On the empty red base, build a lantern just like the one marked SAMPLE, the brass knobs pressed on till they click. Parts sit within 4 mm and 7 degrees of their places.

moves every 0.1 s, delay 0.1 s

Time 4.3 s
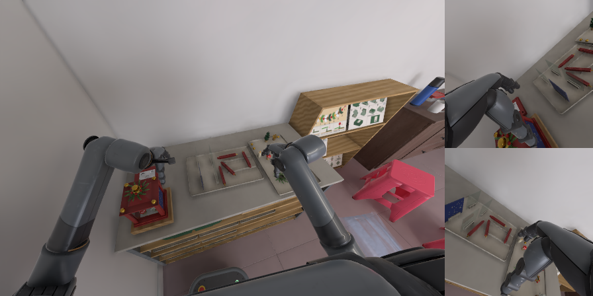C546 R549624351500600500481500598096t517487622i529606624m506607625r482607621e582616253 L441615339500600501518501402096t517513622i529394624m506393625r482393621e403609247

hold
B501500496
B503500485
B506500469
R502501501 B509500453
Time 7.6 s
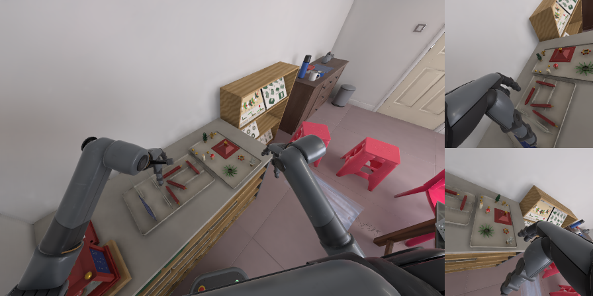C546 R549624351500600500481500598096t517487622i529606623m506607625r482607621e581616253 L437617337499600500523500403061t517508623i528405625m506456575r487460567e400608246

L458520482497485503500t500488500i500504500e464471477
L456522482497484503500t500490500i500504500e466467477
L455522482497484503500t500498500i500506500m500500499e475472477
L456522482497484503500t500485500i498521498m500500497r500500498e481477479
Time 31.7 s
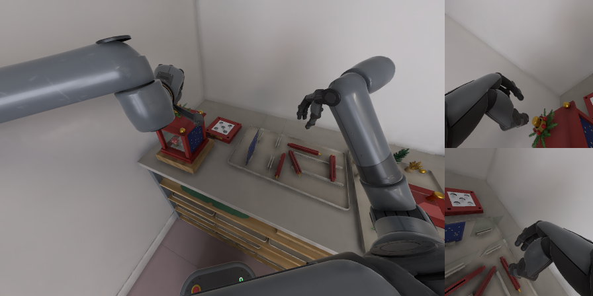C546 R574579367500600500499500600040t517519623i526575624m506575624r487540567e602591281 L462551361477572566486564425017t517477624i525431625m506456575r487460567e386530277

hold
hold
hold
R509499501
R520498503
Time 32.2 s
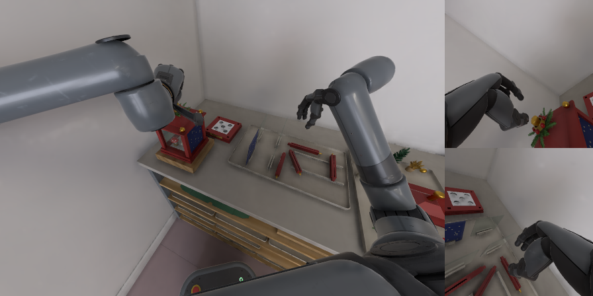C546 R574579367500600500499500600040t517519623i526575624m506575624r487540567e602591281 L462551361477572566486564425017t517477624i525431625m506456575r487460567e386530277

R530499506
R536500507
R530501505
R520501503
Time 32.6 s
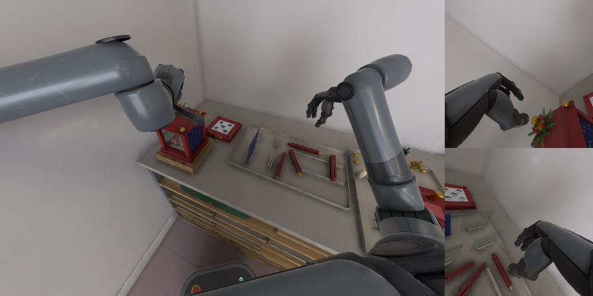C546 R585579369500600500499500600040t517519623i526575624m506575624r487540567e604590280 L462551361477572566486564425017t517477624i525431625m506456575r487460567e386531277

R510501502
hold
hold
hold
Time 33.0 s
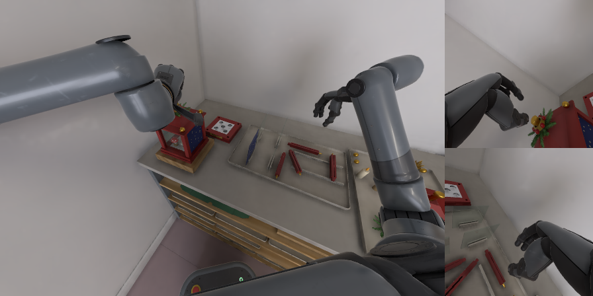C546 R591579370500600500499500600040t517519623i526575624m506575624r487540567e605590279 L462551361477572566486564425017t517477624i525431625m506456575r487460567e386531277

hold
R498501502499500499500
R495501506498500498500e505490503
R494502511497500497500e509482505
R494504514495500496500e511477507
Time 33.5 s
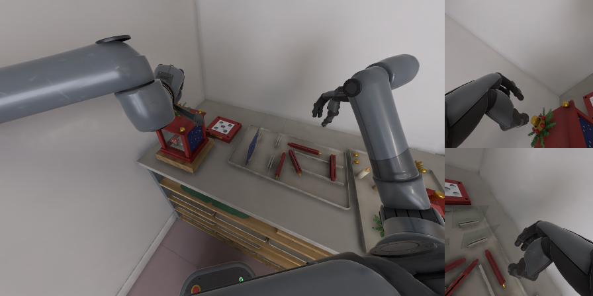C546 R590580372501600499499501600040t517519623i526575624m506575624r487540567e605588280 L462551361477572566486564425017t517477624i525431625m506456575r487460567e386531277

R496507515494501495500e512471508
R502509515493504494500e513465506
R512511514493507493500e514460503
R526511511492511492500e513456502
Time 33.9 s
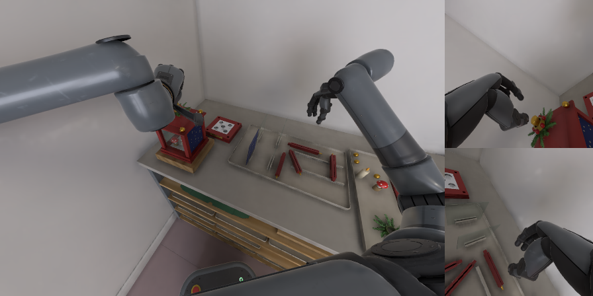C546 R589583378509599489502511599040t517519623i526575624m506575624r487540567e610575283 L462551361477572566486565425017t517477624i525431625m506456575r487460567e386531277

R541509506493515491500e512453498
R556504501494519491500e510451493
R570498493496522490500e509449488 Le501498500
R580491485499525490500e507451483
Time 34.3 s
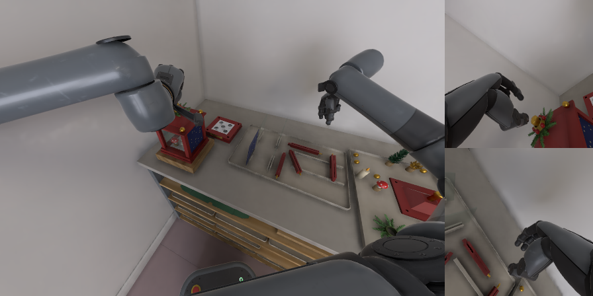C546 R607587380518595475525520595040t517519623i526575624m506575624r487540567e615555283 L462551361477572566486564425017t517477624i525431625m506456575r487460567e386531277

R587483476501527491500e504455480
R588475468503527492500e502458478
R584471461504526492500e500463477
R575470458505524493500
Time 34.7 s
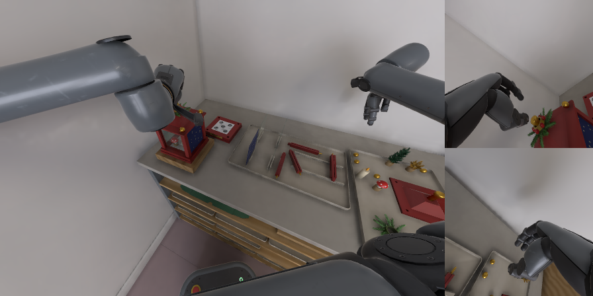C546 R644579370518593468562514577040t517519623i526575624m506575624r487540567e617535275 L462551361477572566486564425017t517477624i525431625m506456575r487460567e386530277

R563471459506521494500
R549475464505517495500
R535481472503513496500e498489488
R520489483502507497500e500496493
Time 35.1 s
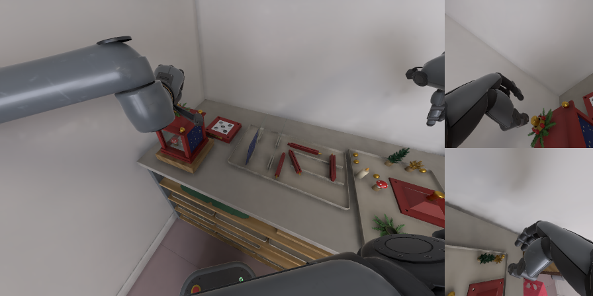C546 R672567353516594470584503553040t517519623i526575624m506575624r487540567e616523266 L462551361477572566486564425017t517477624i525431625m506456575r487460567e386530277

R508496494
hold
hold
hold
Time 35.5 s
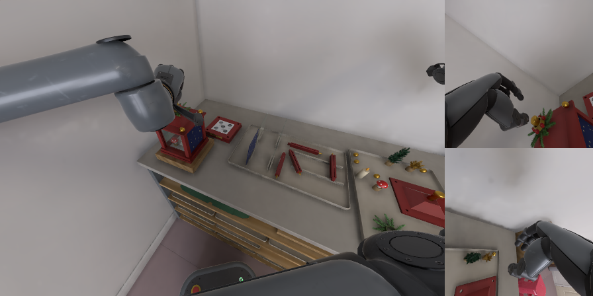C546 R678564348516594470588500548040t517519623i526575624m506575624r487540567e616521264 L462551361477572566486564425017t517477624i525431625m506456575r487460567e386530277

R499500500
hold
R500504500
R500514500500501500500
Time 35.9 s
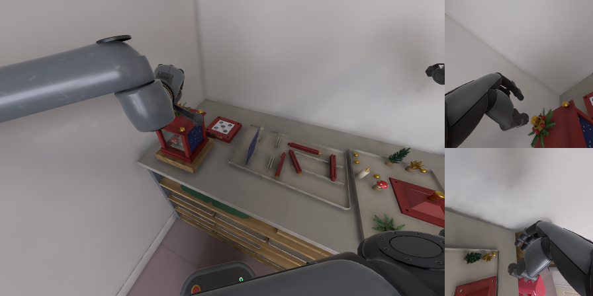C546 R677564348517594470588500548040t517519623i526575624m506575624r487540567e616521264 L462551361477572566486564425017t517477624i525431625m506456575r487460567e386530277

R499526500
R500538500
R500545499
R500547500
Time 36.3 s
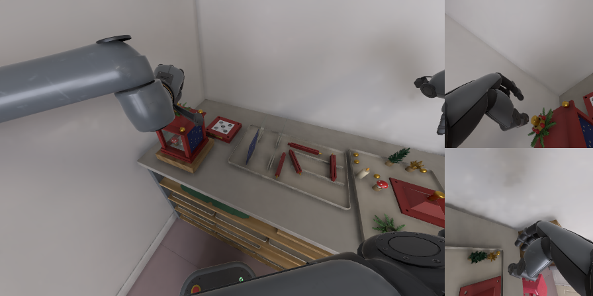C546 R677575348516594470588500548040t517519623i526575624m506575624r487540567e616522265 L462551361477572566486564425017t517477624i525431625m506456575r487460567e386530277

R499541500
R499531500
R500518499
hold
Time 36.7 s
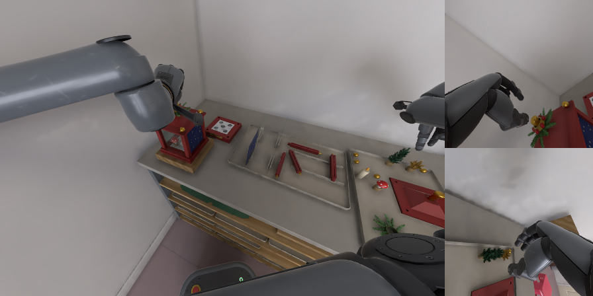C546 R677592348517594470588500547040t517518623i526575624m506575624r487540567e617526266 L462551361477572566486564425017t517477624i525431625m506456575r487460567e386530277

R499501500
hold
hold
hold
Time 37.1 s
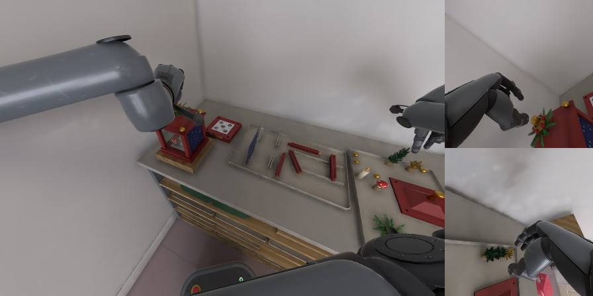C546 R677594348517594470588500548040t517518623i526575624m506575624r487540567e617526266 L462551361477572566486564425017t517477624i525431625m506456575r487460567e386530277

R498507504
R496515508
R495520510
R496520509t500503500i500498500m500498500
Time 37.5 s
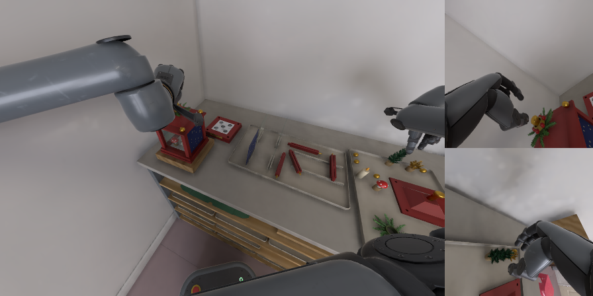C546 R676598350516594470588500548040t517518623i526575624m506575624r487540567e618528268 L462551361477572566486564425017t517477624i525431625m506456575r487460567e386530277

R497516505i500499500m500499500r500500499
R499511501500500500500t500507499i500498500m500498500r500500497
R500506499t500501500i500501500m500500501r500500499
Rt500504500i500498500m500498500r500500499
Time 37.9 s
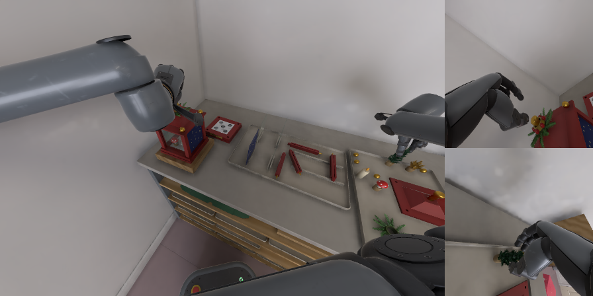C546 R675605352516594470588500548034t517523623i526573624m506573624r487540565e618533271 L462551361477572566486564425017t517477624i525431625m506456575r487460567e386530277

Rt500498500i500499500m500499500r500500502
Rt500502500r500500501
Rt500501500i500499500m500498500
Rt500503500i500496500m500495500
Rt500503500
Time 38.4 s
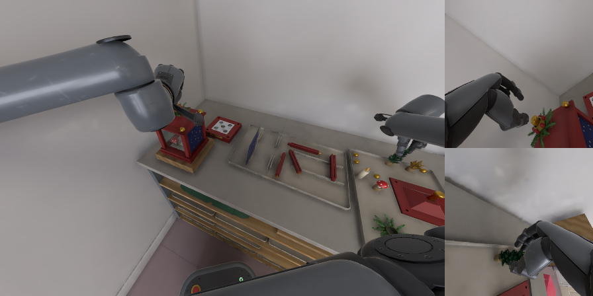C546 R675605352516594470588500548031t517524623i526572624m506571624r487540567e618533271 L462551361477572566486564425017t517477624i525431625m506456575r487460567e386530277

Rt500503500i500496500m500495500
Rt500503500i500496500m500495500
Rt500503500i500496500m500495500
Rt500503500i500496500m500495500
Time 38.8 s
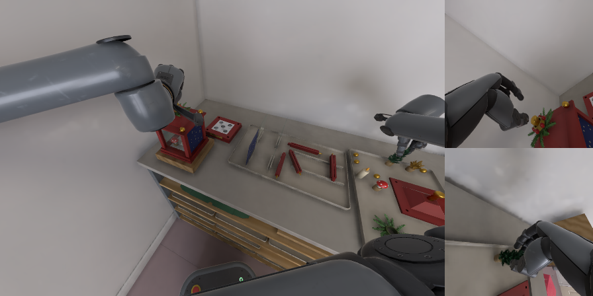C546 R675605352516594470588500548022t517528623i525567624m506565624r487540567e618533271 L462551361477572566486564425017t517477624i525431625m506456575r487460567e386530277

Rt500503500i500496500m500495500
Rt500503500i500496500m500495500
Rt500503500i500496500m500495500
Rt499499500i500496500m500500499
